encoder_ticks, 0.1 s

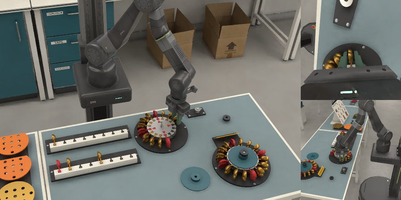R joints -44 43 96 1 40 108, 435 272 22, 0 2 -100, 91 41 0, 21. Torso joints 484. Base. Camera 1700 -256 1313, -72 23 -65, 27 96 3
1552,2541,3138,2063,2508,3282,21,484,0,0,2048

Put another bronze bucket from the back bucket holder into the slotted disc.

1552,2536,3137,2063,2513,3282,29,484,0,0,2048
